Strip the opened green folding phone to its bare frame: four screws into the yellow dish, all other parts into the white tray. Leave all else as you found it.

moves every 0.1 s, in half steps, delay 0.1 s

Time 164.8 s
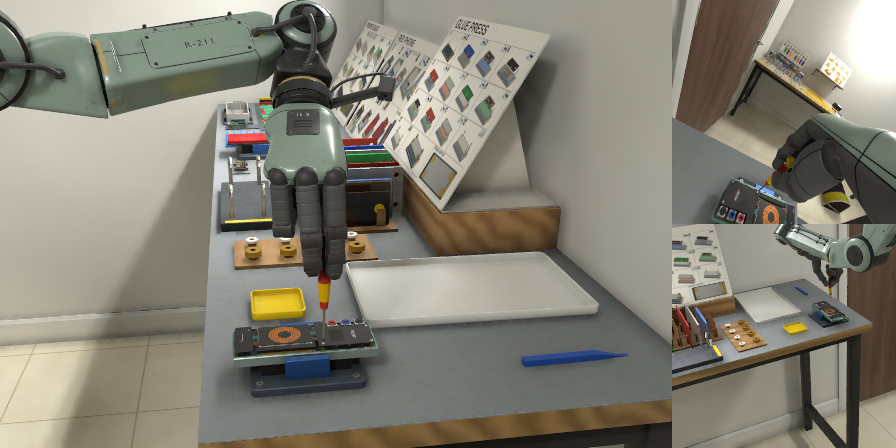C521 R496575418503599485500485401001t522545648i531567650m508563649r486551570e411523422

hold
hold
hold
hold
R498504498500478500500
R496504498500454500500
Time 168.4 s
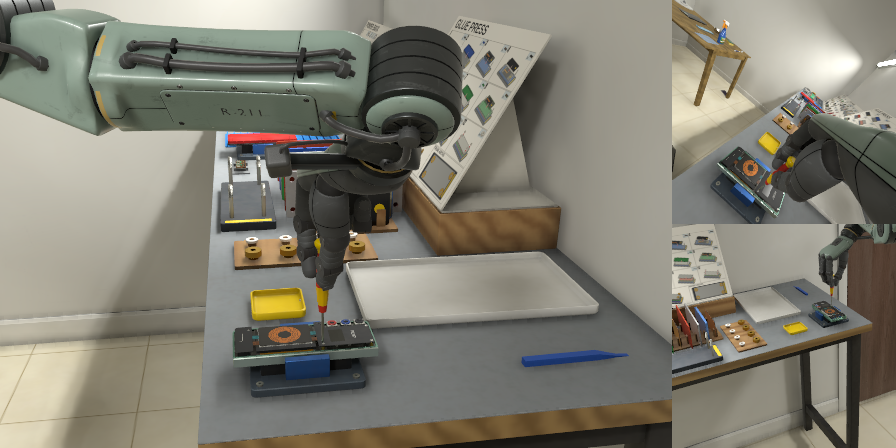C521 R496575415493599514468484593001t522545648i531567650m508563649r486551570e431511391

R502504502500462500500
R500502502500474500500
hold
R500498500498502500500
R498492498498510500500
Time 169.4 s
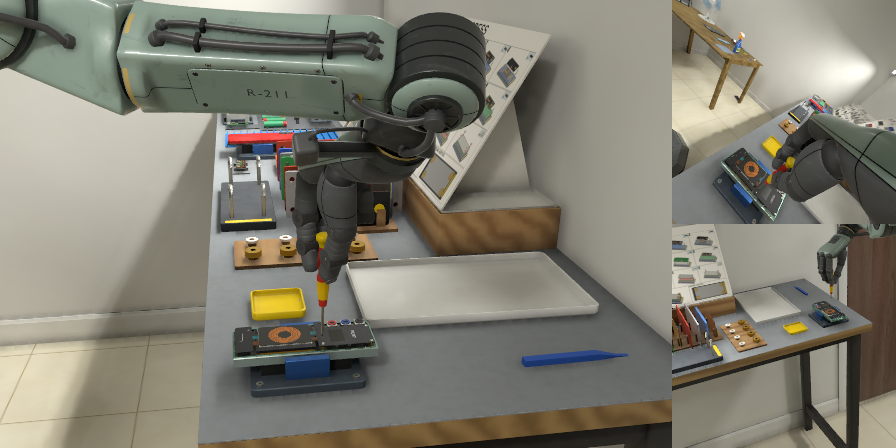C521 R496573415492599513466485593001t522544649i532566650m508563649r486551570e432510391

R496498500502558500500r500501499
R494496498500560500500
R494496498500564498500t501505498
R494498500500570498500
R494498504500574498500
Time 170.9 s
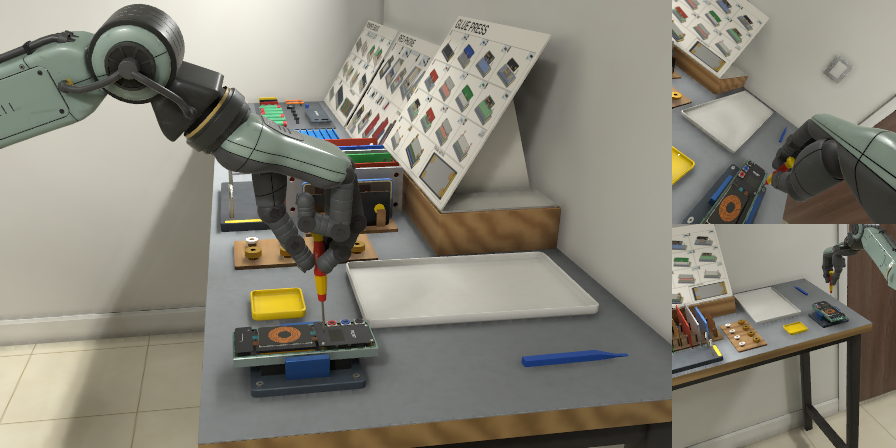C521 R494571416514599506598485514001t522545649i531567650m508563649r486551569e373538401

R502500504498550498500
R502500504500552500500
R502500506500554500500
R502500506498556500500
R502502504498558502500
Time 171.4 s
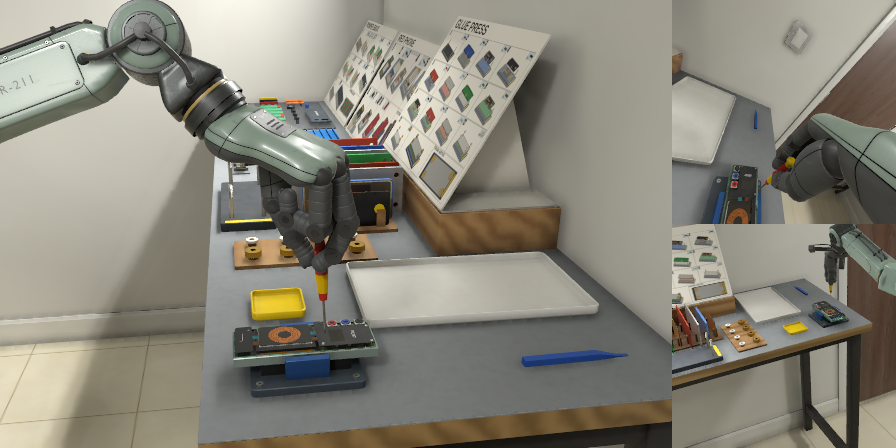C521 R494572417516599498593485465001t522545649i531567650m508563649r486551569e374538403

R504500504498562502500
R504500506498570502500
R506500506500578502500
R506500506500580502500
R506500504498578502500
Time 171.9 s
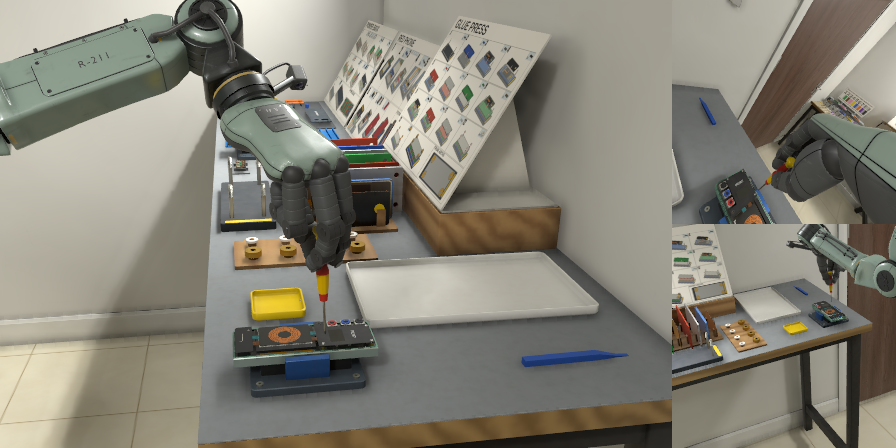C521 R495572418512599490553485417001t522545649i531567650m508563649r486551569e390534413

R506500504498572504500
R504500502500552504500
R502502500500530504500
R500502500500514502500
hold
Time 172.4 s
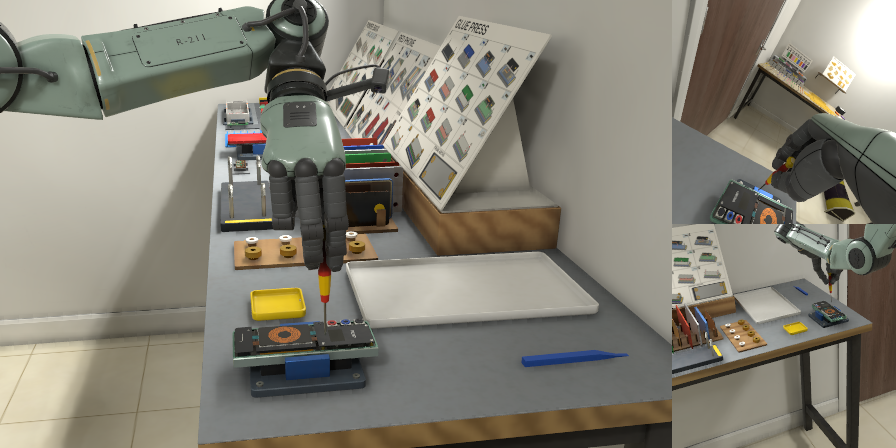C521 R496572418504599484502484401001t522545649i531567650m508563649r486551569e410524422

Rt500504499i499495498
Rr500499501
Rr500499502
hold
R498500498502500502500
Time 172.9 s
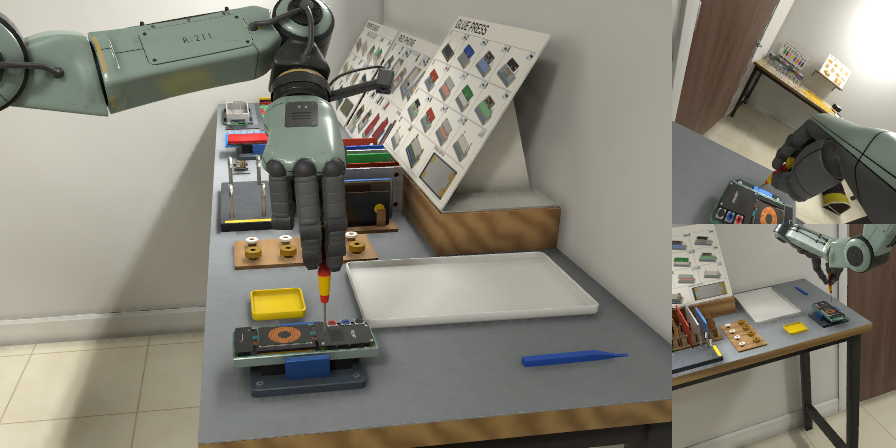C521 R496572418503599484500484401001t522544649i532566650m508563649r486550570e411523423

R498504498506500502500
R500508498508500502500
R500510498
R500508498502500502500
R500510500
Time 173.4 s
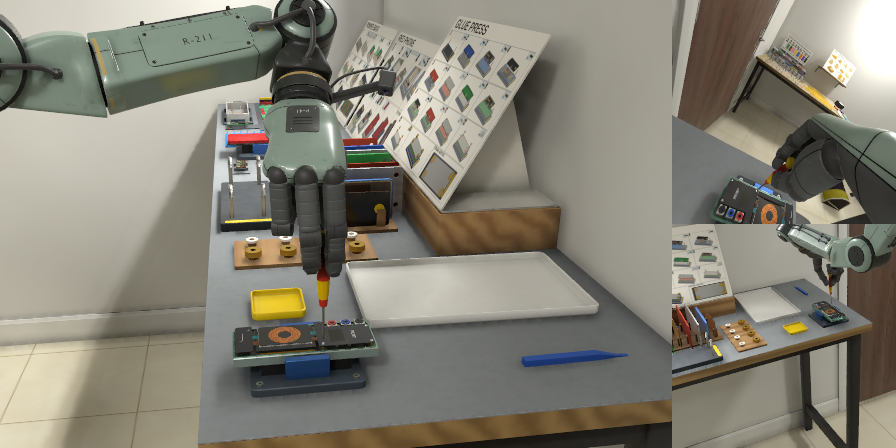C521 R495574418502599488500488401001t522544649i532566650m508563649r486550571e411523422

R500508500
R500504500
Rt501505499
Rt501506498i498494498
Rm500499500r500500499
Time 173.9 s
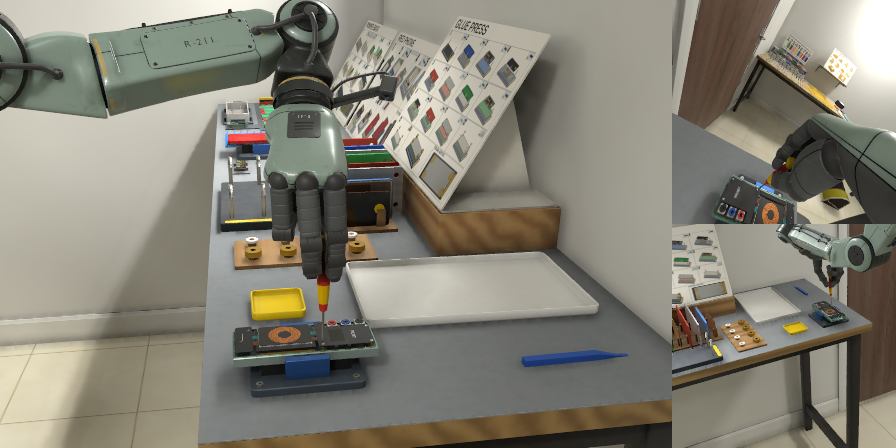C521 R495575418501599489500489401001t522544649i532566650m508563649r486550571e411523422

hold
Rr500501498
R498502500500494500500
R496502500500474500500
R496504500500450500500
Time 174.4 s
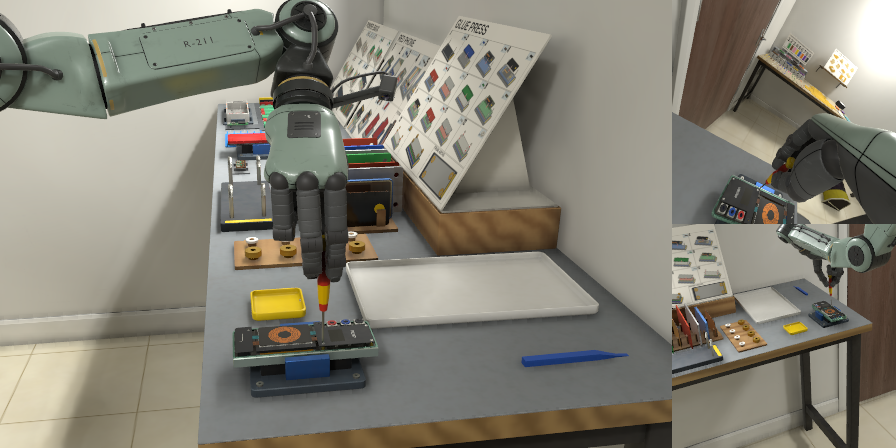C521 R495575418501599489502489401001t522545648i531566650m508562649r486551569e411524421

R494504498500430500500
R492504496500418500500
R492504496500418498500
R496504496500422498500
R496504494500426500500
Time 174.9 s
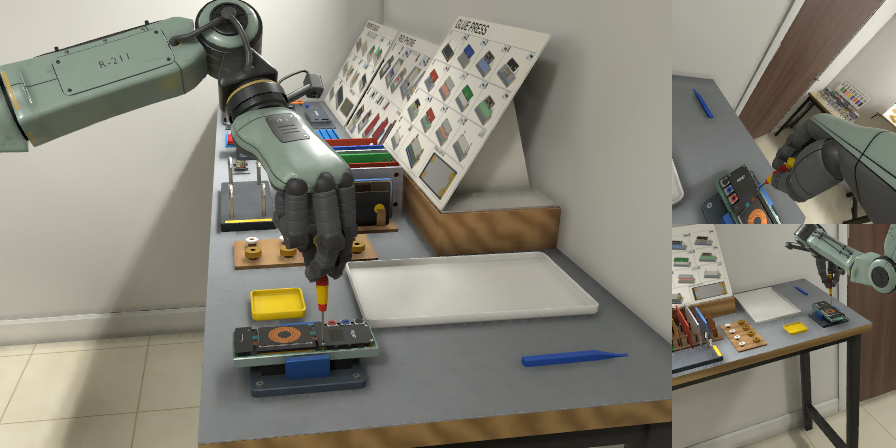C521 R495575418507599492561489421001t522545648i531566650m508562649r486551569e390534412

R496504494500432498500
R498504496502438498500
R498504496502444498500
R498504496500446498500
R498504496500446500500
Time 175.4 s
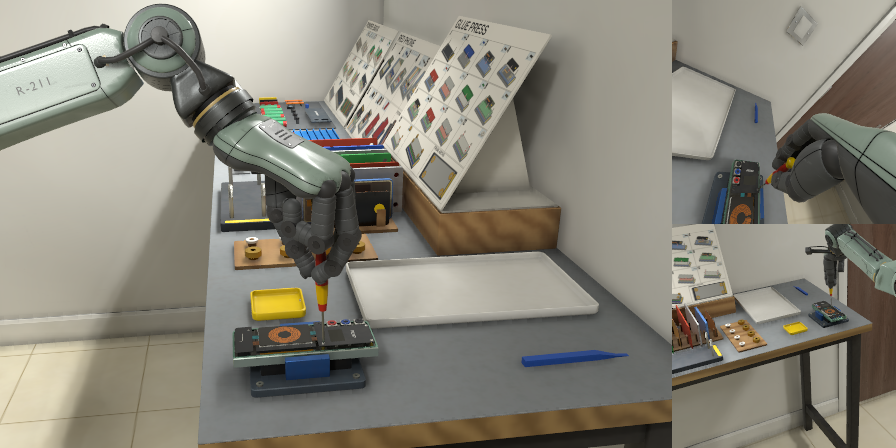C521 R494575417511599498595489472001t522545648i531566650m508562649r486551569e376538403

R500504496500446500500
R500504494500446500500
R500504494502448500500
R500504496502446500500
R502504496500444500500
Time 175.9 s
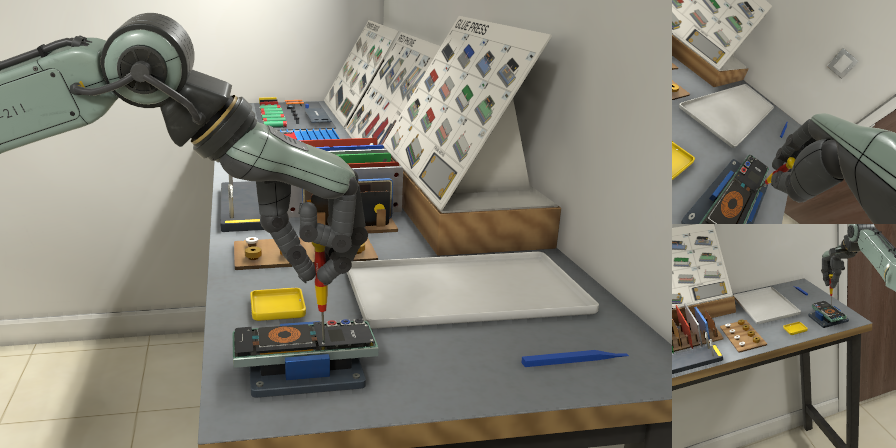C521 R494575416511599503597488522001t522545648i531566650m508562649r486551569e375538401

R502504496500442500500
R502504496500442502500
R504504496500436502500
R504504498502428502500
R504504498502424502500
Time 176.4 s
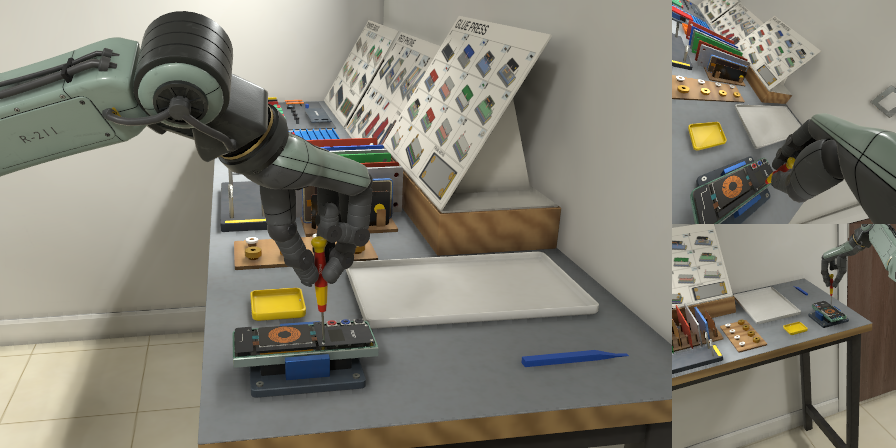C521 R495575416508599508571488570001t522545648i531566650m508562649r486551569e388535397

R506504496500424502500
R506504498500424502500
R506504500500424502500
R504502500500428502500
R504504500500434502500
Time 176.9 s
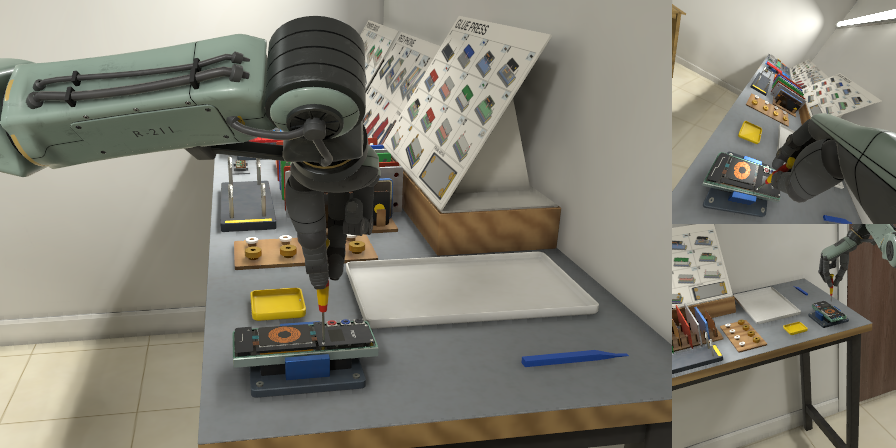C521 R496575415500599512507488599000t522545648i531566650m508562649r486551569e414524392

R504504502500436502500
R504504502498440500500
R504504502498444500500
R502502504500456502500
R500502502500478502500
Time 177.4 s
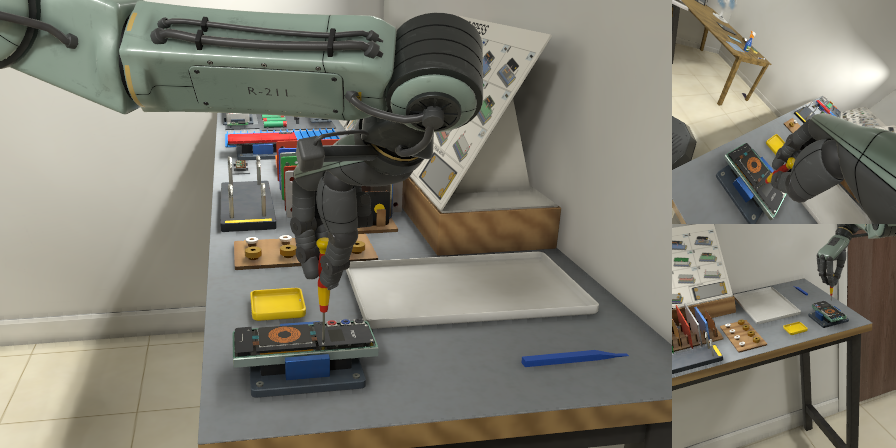C521 R497575415494599510451488587000t522545648i531566650m508562649r486551569e436506393

R498500500498496500500
R498494500498508500500
R498490500500520500500
R498492498500538500500t500504499i499495499m500501500
R496496498500552500500r500499501
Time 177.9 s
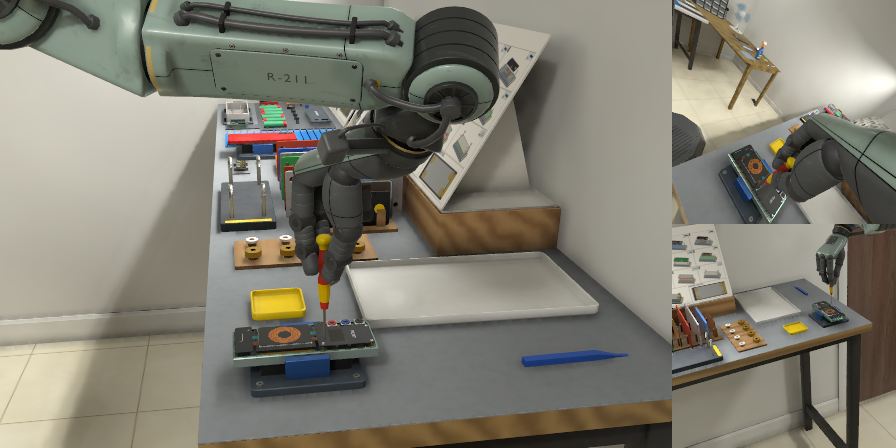C521 R497574416493599509450488586001t522545648i531567650m508562649r486551569e436506394

R494496498500558500500t501505499i499494498m500500499
R494494498500562500500t501506499
R494494500500566498500
R494496500502568498500t501506498i498494498m500499500r500501499
R494498502502574500500
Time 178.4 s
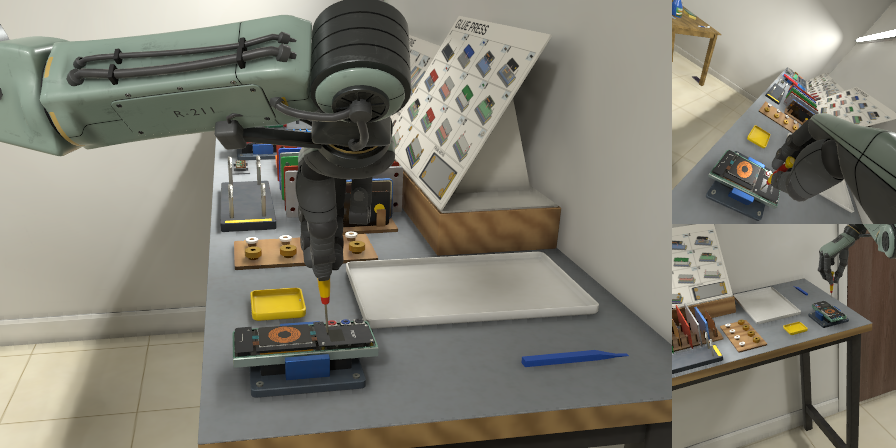C521 R496572415499599511502489599001t521545649i532566650m508563649r486550570e416522392

R496500502500580500500
R494500502500580498500
R494498504500576498500
R496498504500572498500
R498500504500568498500
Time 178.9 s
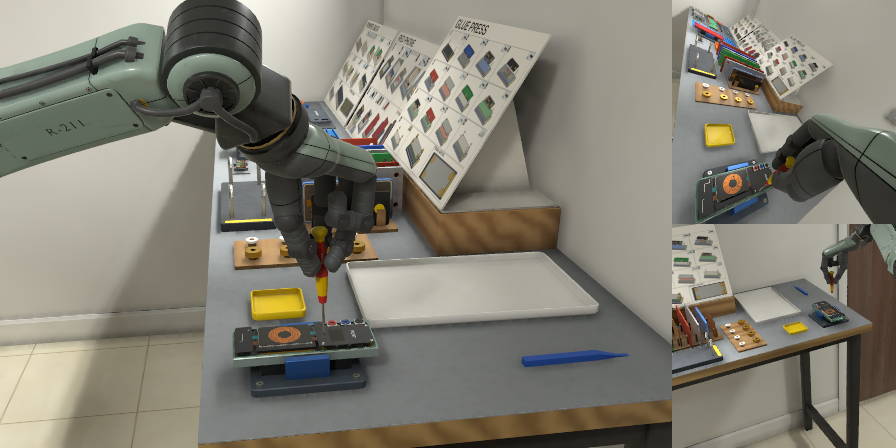C521 R495572415506599509568489573001t521545648i531566651m508562649r486551569e391534396

R498502504498562498500
R498502504498556498500
R498500504498554498500
R498500504498554500500
R498500504498554500500
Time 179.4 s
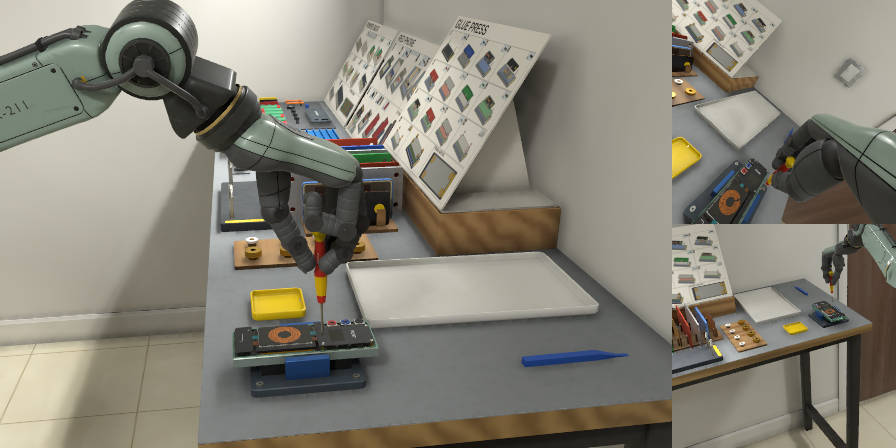C521 R494572416511599504597489523001t521545648i531566651m508562649r486551569e376538400

R502498506498554498500
R502500506500554498500
R500500504500556500500
R500500504498558502500
R504498504498560500500
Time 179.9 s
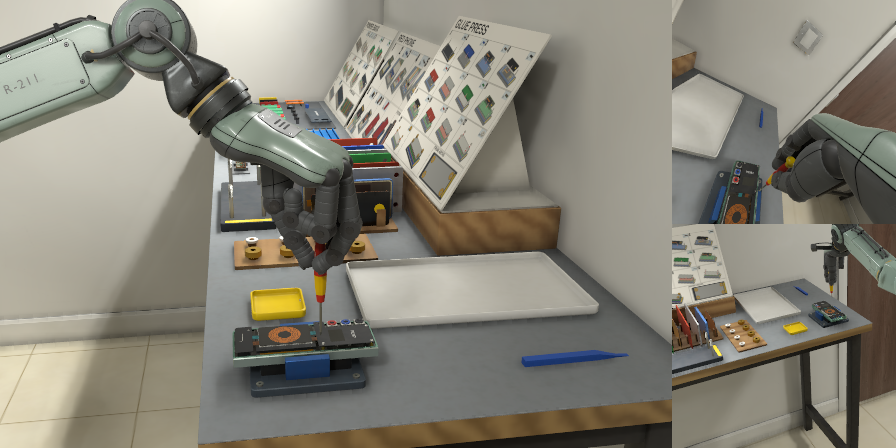C521 R494572417511599499595489472001t521545648i531566651m508562649r486551569e376538403

R504500504498562500500
R504500506498568502500
R504500506498574502500
R504500506498578502500
R506500504500580502500
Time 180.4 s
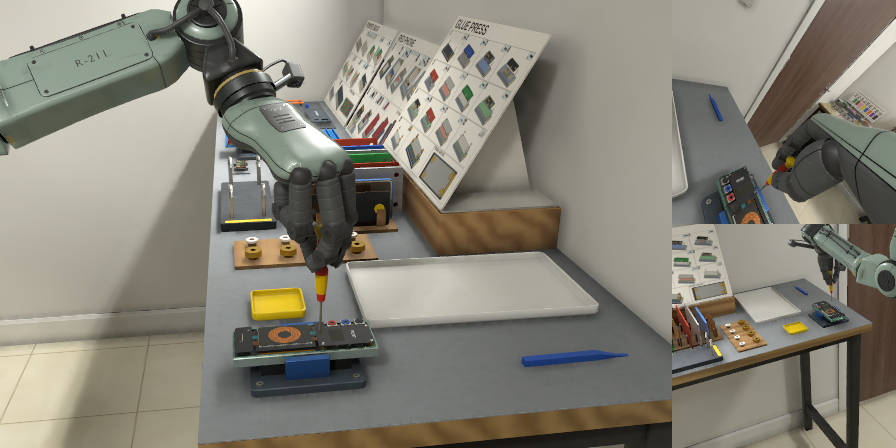C521 R495572417509599492560488421001t521545648i531566651m508562649r486551569e390534412

R506498504500580502500
R504498502500562504500
R502502502500540504500
R500502502500520502500
hold
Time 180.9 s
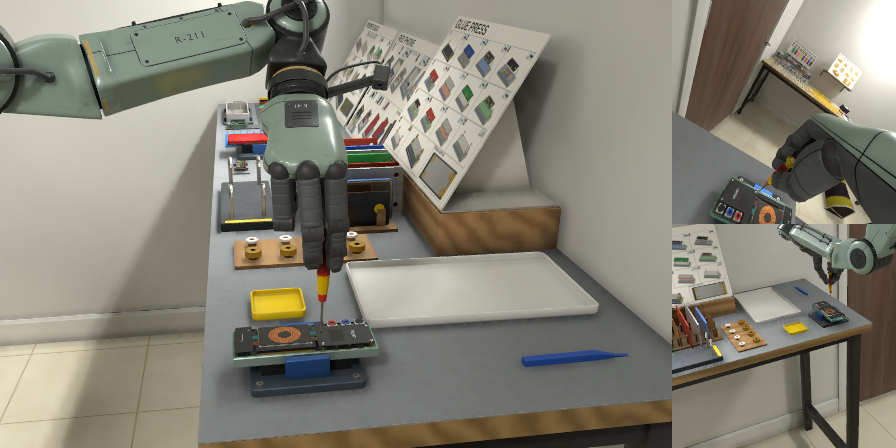C521 R496572418502599489503489401001t521545648i531566651m508562649r486551569e410524421

R498498500500500502500t501505499i498494498m500501500
Rt501504499i499495498r500499501
Rr500499502
hold
hold
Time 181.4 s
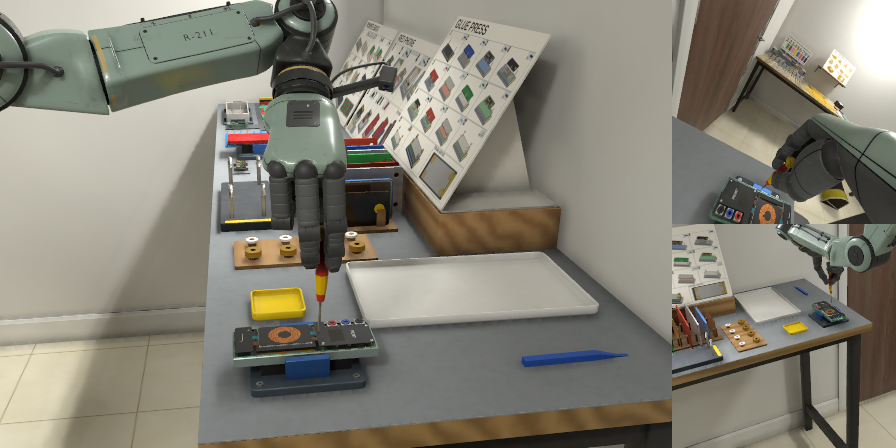C521 R495572418501599488500488401001t521544649i532566650m508563649r486550570e411523422

R500504500500500496500
R500508500498500490500
R500510500498500492500
R500510500
R500510500
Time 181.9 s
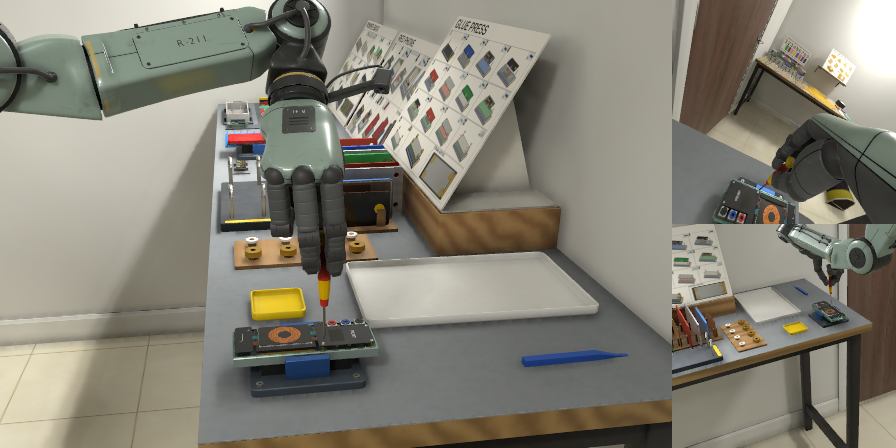C521 R496574418506599488499488401001t521544649i532566650m508563649r486550571e409524421

R500508500
R500504500
hold
hold
R500492500
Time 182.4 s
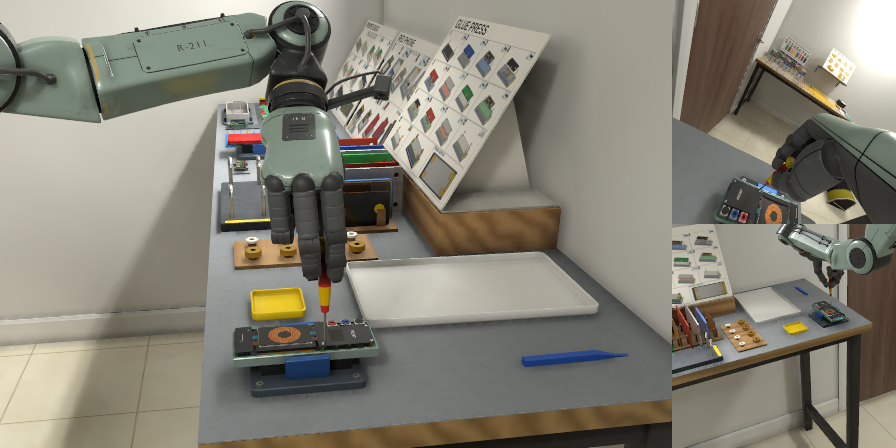C521 R496575418506599488500488401001t521545649i532566650m508563649r486550571e409524421

R500484500
R500486500
R498492500
hold
R500498502
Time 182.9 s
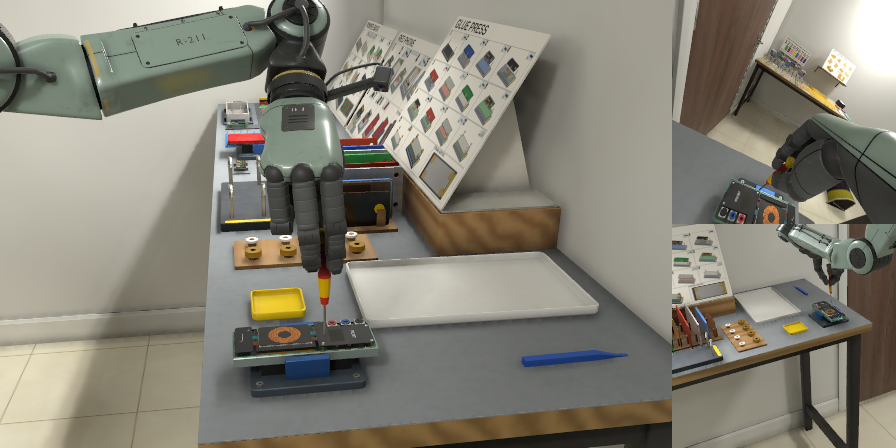C521 R495573418506599488500488401001t521545649i532566650m508563649r486550571e409524421

hold
hold
hold
R500506498
R500514498500500502500
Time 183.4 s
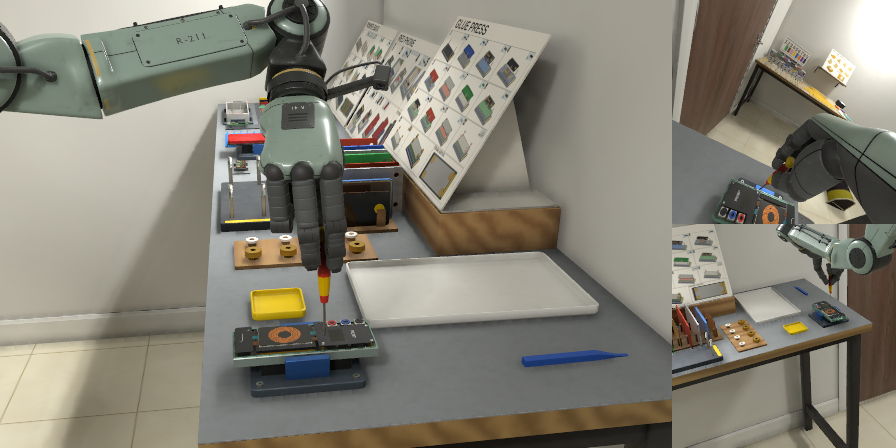C521 R495573418506599488500488401001t521545649i532566650m508563649r486550571e409524421

R500514498
R502510500
hold
R500502500
hold
hold
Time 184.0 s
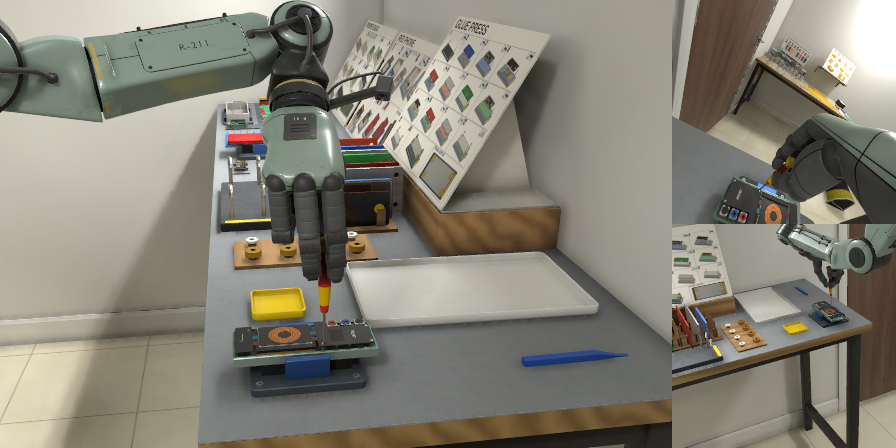C521 R496575418505599488500488401001t521545649i532566650m508563649r486550571e410524421

R500492500
R500484500
R500486502
R498492502
hold
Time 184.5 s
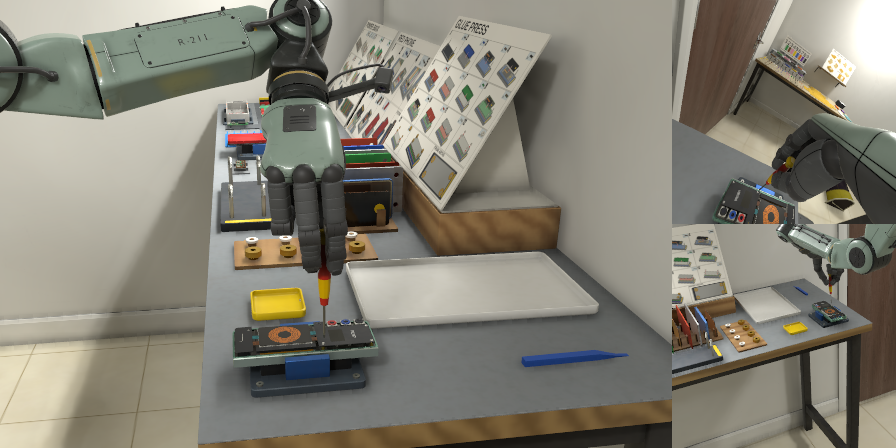C521 R496573418505599488500488401001t521545649i532566650m508563649r486550571e410524421

hold
hold
R500506498
R500514496502500502500
R500514498
R500510500
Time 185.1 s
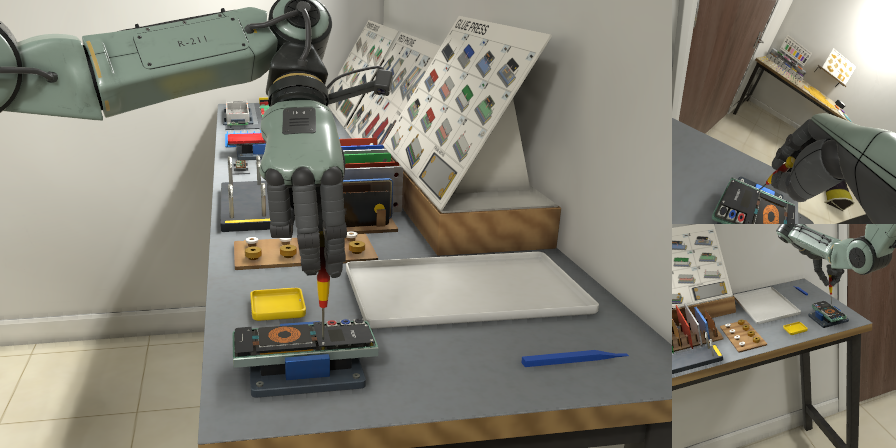C521 R495574418504599488500488401001t521545649i532566650m508563649r486550571e410524421

hold
R500502500
Rt501505499
Rm500500501
hold
Rt501506498i498494498
R500502500500496500500r500500499
R498502500500476500500
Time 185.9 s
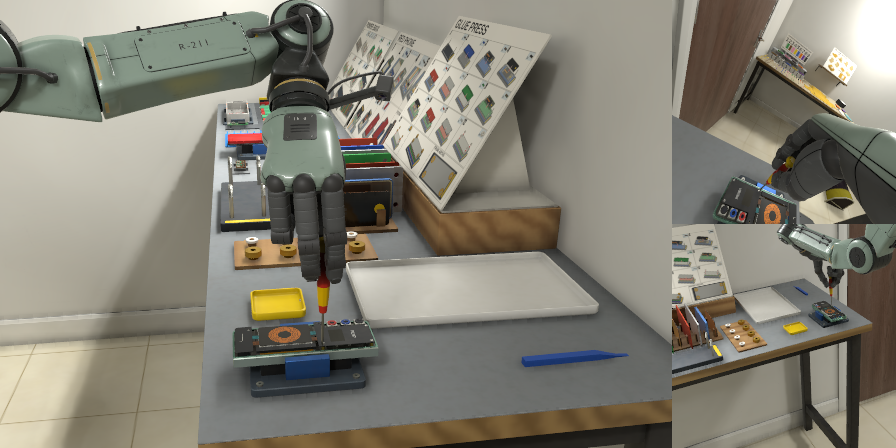C521 R495575418504599489500489401001t521545649i532566650m508563650r486550571e410524421

R496502500500454500500r500501498
R494504498500434500500
R494504496500420498500
R494504494502418498500
R496504494502424500500
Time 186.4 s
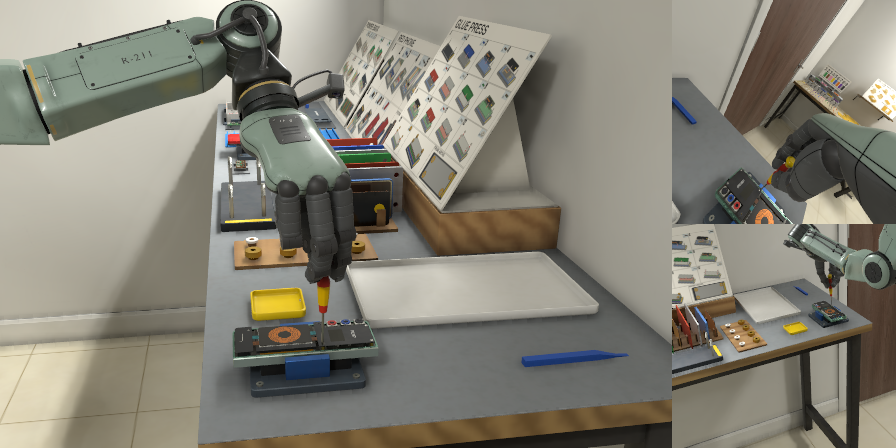C521 R495575418508599492545489412000t522545648i531567650m508562649r486551569e394532414

R496504494500428498500
R498504496500432498500
R498502496500438498500
R498504494500444498500
R498504494502446498500
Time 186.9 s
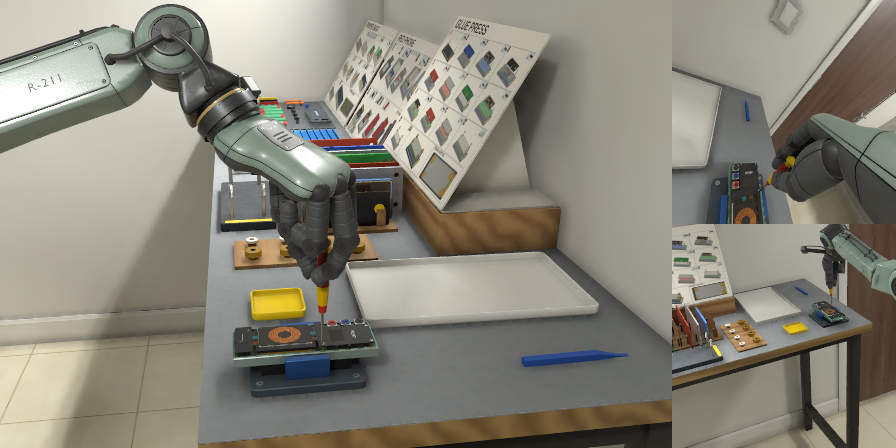C521 R495575417511599499590489459000t522545648i531567650m508562649r486551569e377538404

R498504496502446500500
R500504496500446500500
R502504496500448500500
R502504496502448500500
R500504496502446500500
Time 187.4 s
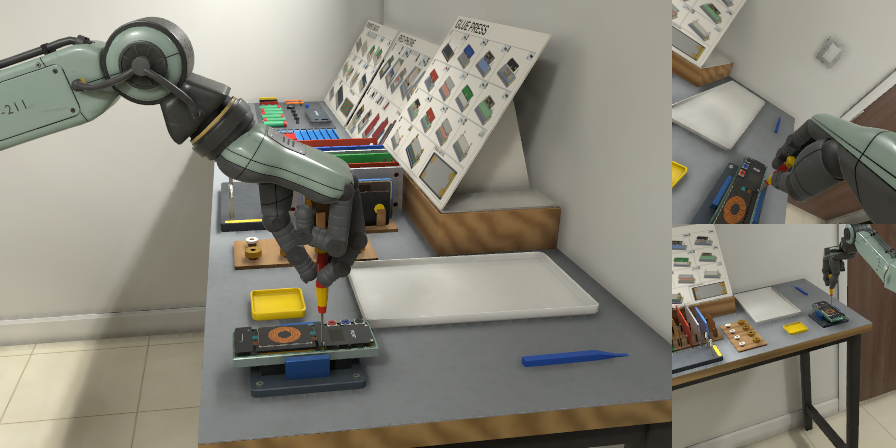C521 R495575416511599504599489508000t522545648i531567650m508563649r486551569e375538401

R500504496500444500500
R502504496500442500500
R504504496502440502500
R504504496502436502500
R504504496500428502500
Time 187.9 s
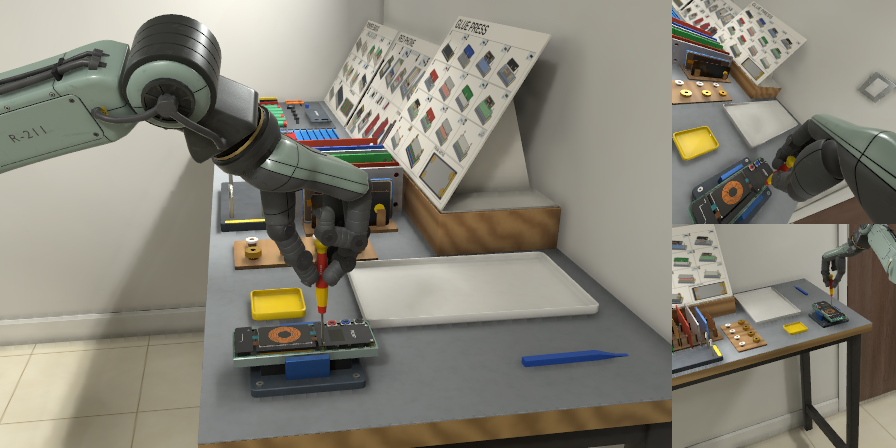C521 R495575416507599510581489557000t522545648i531567650m508563650r486551569e385536398

R504504498500422502500
R506504498500422502500
R506502498500424502500
R504502500502426502500
R504502500502430502500
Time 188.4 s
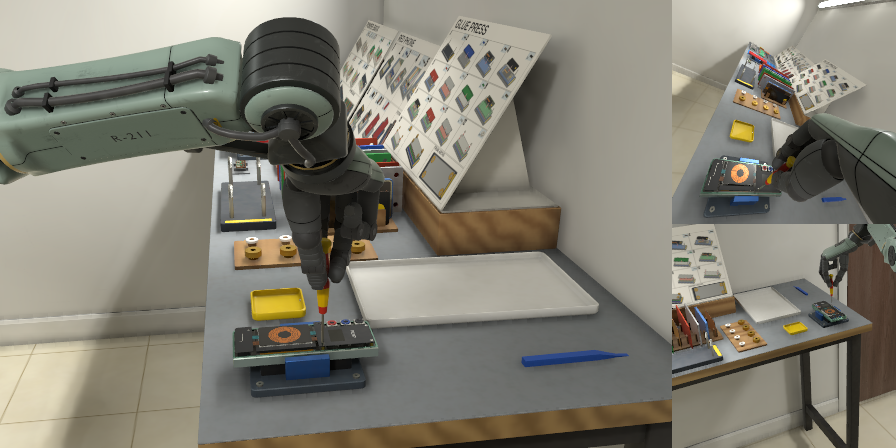C521 R496575415499599511524489596000t522545648i531567650m508563650r486551569e409526392

R504502500500436502500
R504504502498440500500
R504504504498442500500
R502502502500448502500
R502502502500452502500
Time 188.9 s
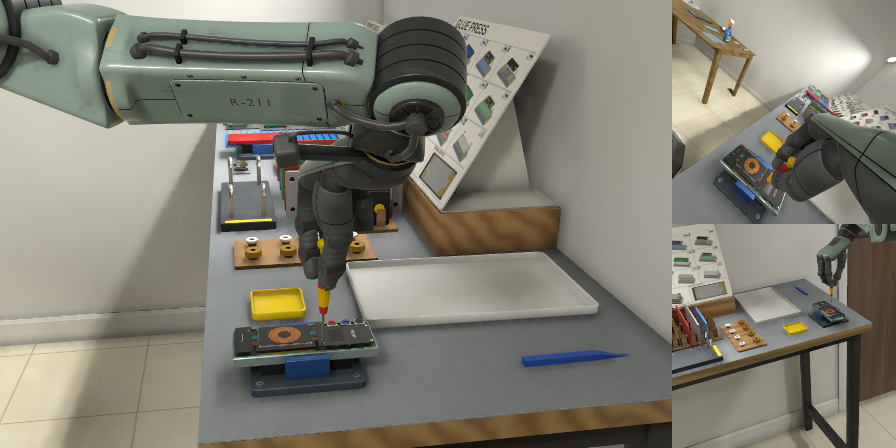C521 R497575415493599509465489593000t522545648i531567650m508563650r486551569e432510393

R502502502500466500500
R500502502498484500500
R500498500498500500500
R498492500500512500500
R498490498500526500500t501504499
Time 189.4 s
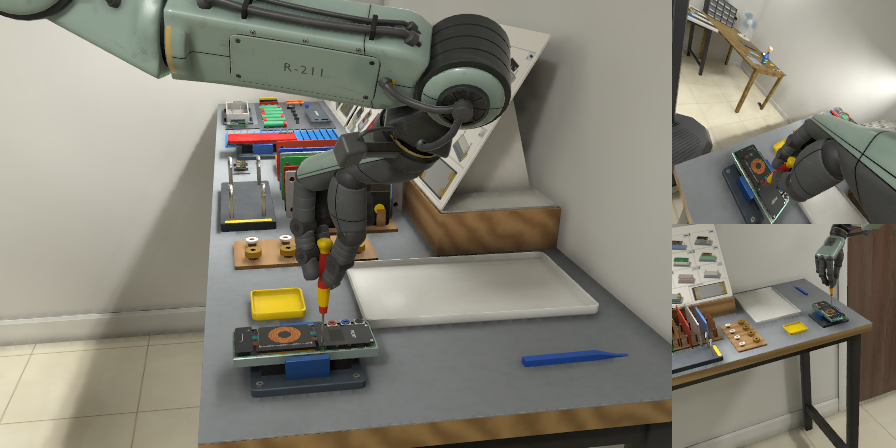C521 R497575416490599507443489582001t522545648i531567650m508563650r486551569e441500395

R498492498500540500500i498494498r500499501
R498496498500548500500
R496496498500552500500t501505499
R496494498500558500500
R496496500502564498500
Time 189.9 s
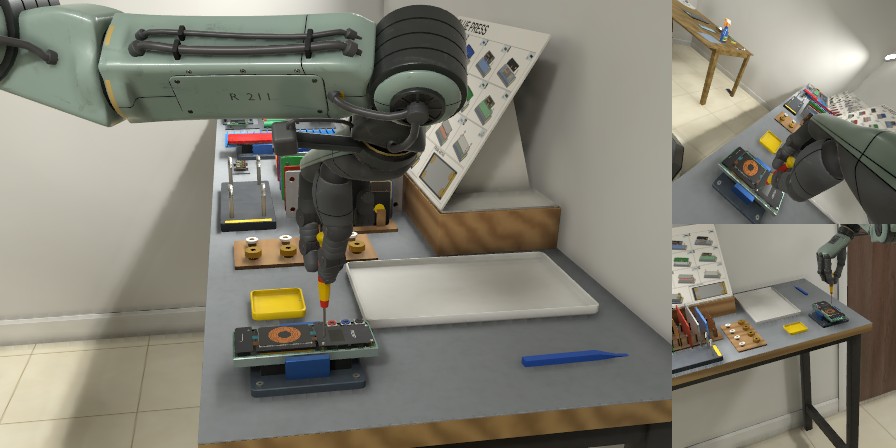C521 R496573415493599509477489597001t522545648i531567651m508563650r486550570e428514392

R494496498502566498500m500499499r500501499
R494498500500572500500
R494498500500578500500
R494498502500580498500
R494500502500576498500
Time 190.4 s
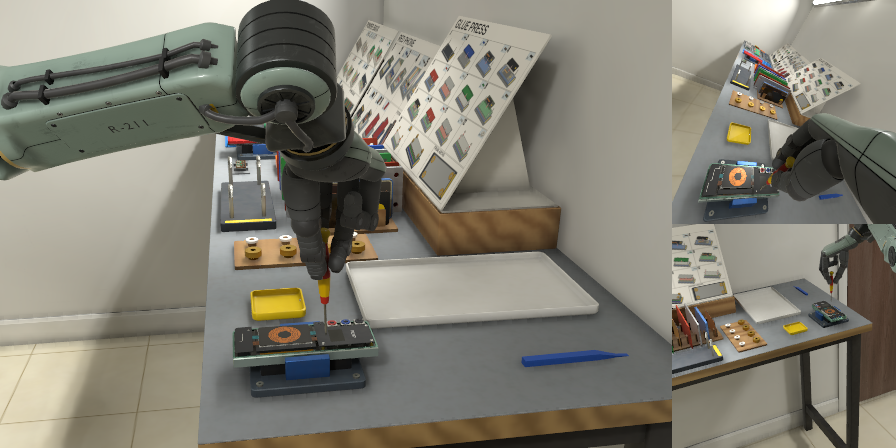C521 R496572415500599512542489590001t522545649i531567651m508563649r486551569e403529393

R496500502500574498500
R496500504500570498500
R498502504498564498500
R498502504498558500500
R498502504500556500500
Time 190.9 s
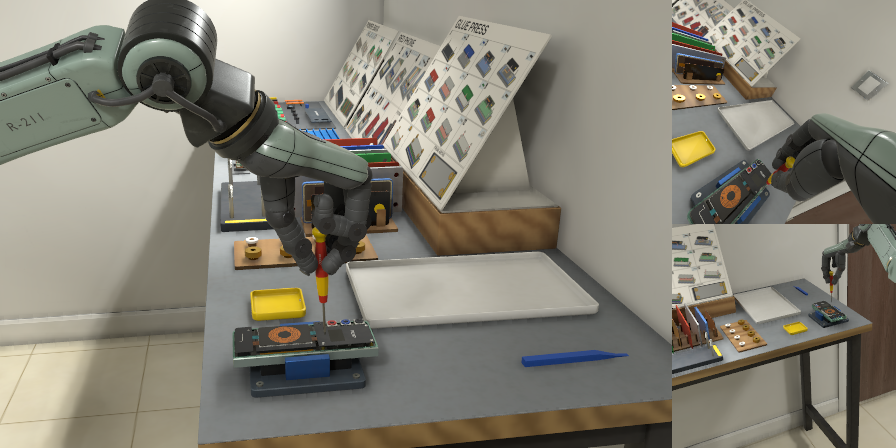C521 R495572416508599509589489543001t522545649i531567651m508563649r486551569e382537399

R498502504498556498500
R500500504498554498500
R500498504498554500500
R500500504498554500500
R500502504498554500500m501500500
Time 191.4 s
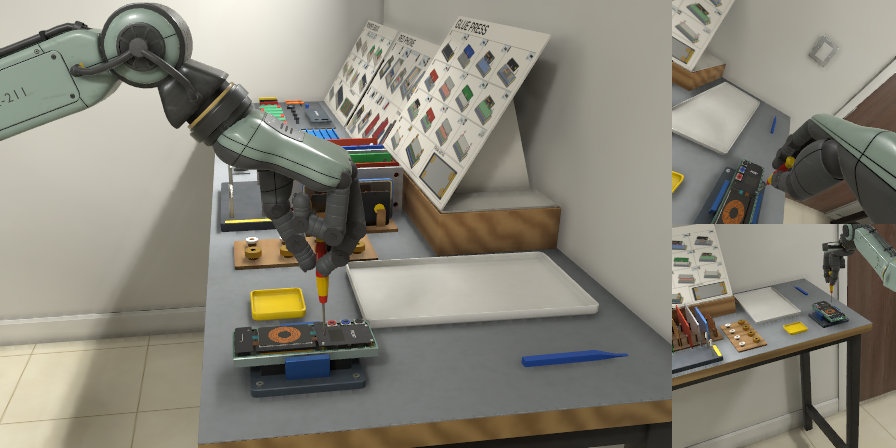C521 R494572416511599504599489492001t522545649i531567651m508563649r486551569e375538402

R500502504498556500500
R502498506498558500500
R502498506498560500500
R502500504498566502500
R504502504500574502500
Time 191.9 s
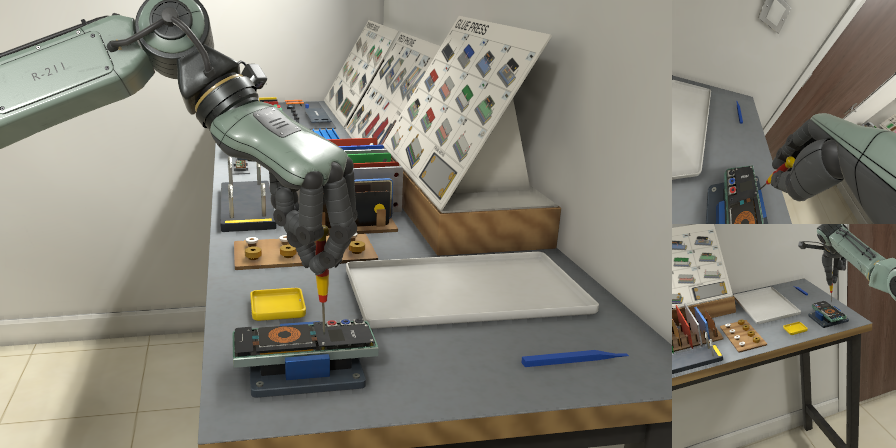C521 R494572417512599497580488442001t522545649i531567651m508563649r486551569e380537406

R506500506500580502500
R506500506498582502500
R506500504498582502500
R504500504500564504500
R502500504500540504500
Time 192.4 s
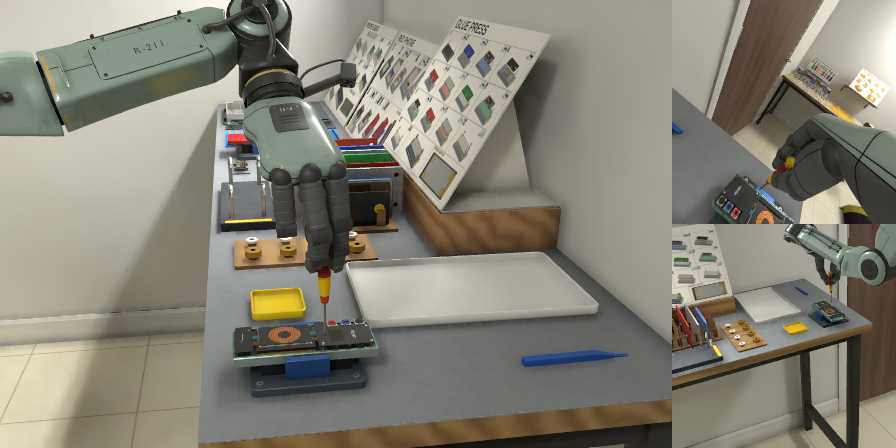C521 R495572418508599490519489402001t522545649i531567651m508563649r486551569e402528418

R498502502500520502500
R498500500500506502500
hold
hold
hold
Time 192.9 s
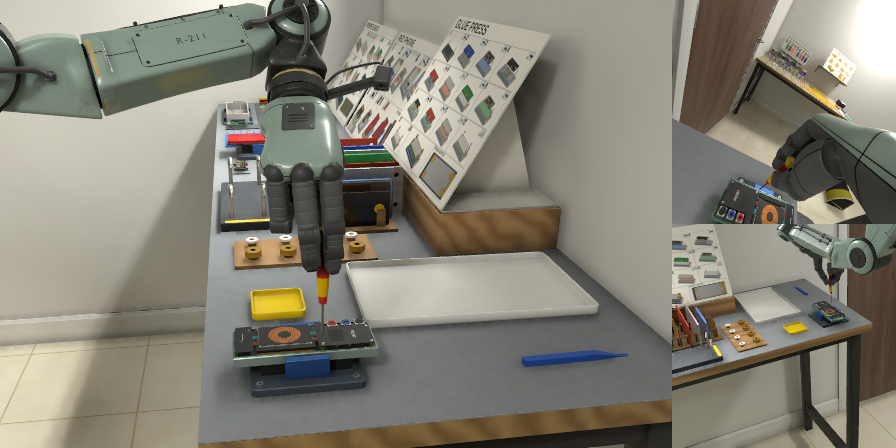C521 R495573418504599489500489401001t522545649i531567651m508563649r486551569e410524421

R500508498502500500500
R500514498504500500500
R500514498
R500510498
R500506500500500498500
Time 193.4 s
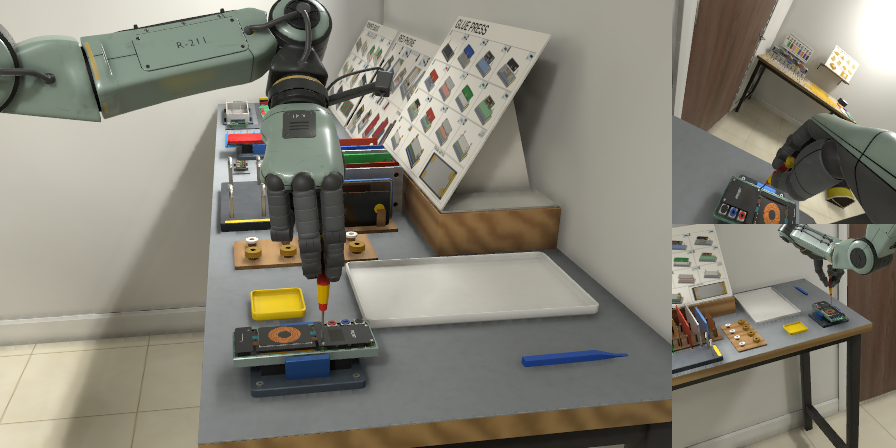C521 R495575418504599490500490400001t522545649i531567651m508563649r486551569e409524421

hold
hold
hold
R498496500
R498488500
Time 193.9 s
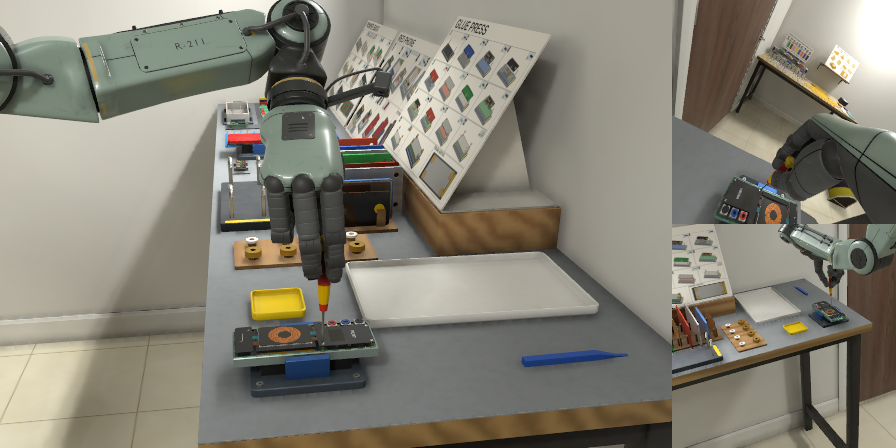C521 R496575418505599490500490400001t522545649i531567651m508563649r486551569e409525421

R500486500
R500490500
R500494500
hold
hold
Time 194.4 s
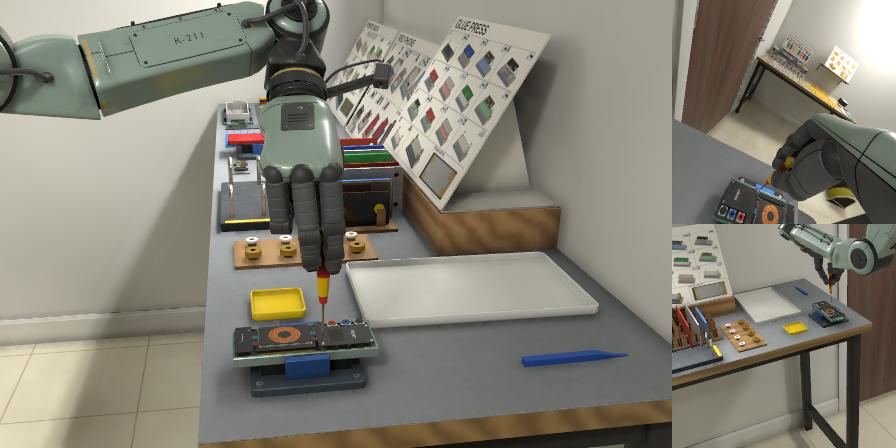C521 R495572418505599490500490400001t522545649i531567651m508563649r486551569e409525421

hold
R500508502
R500516502
R500516500
R500510500t500504499i499494498m500501500r500500501
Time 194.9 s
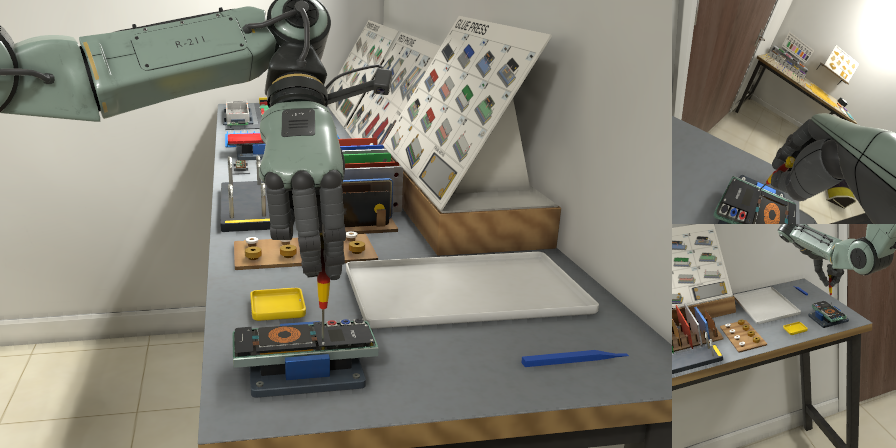C521 R495575418505599490500490400001t522545649i531567651m508563649r486551569e409525421

Rr500499502
hold
Rt500505498
Rt501506498i498494498m500499500r500500499
hold
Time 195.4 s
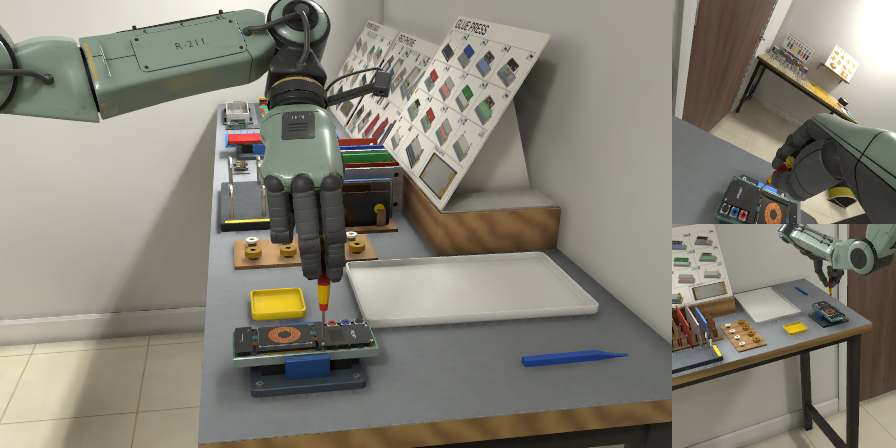C521 R495575418505599490500490400001t522545648i532567651m508563649r486550571e409525421

hold
hold
R500504500500496500500
R498504500500478500500
R496504498500456500500
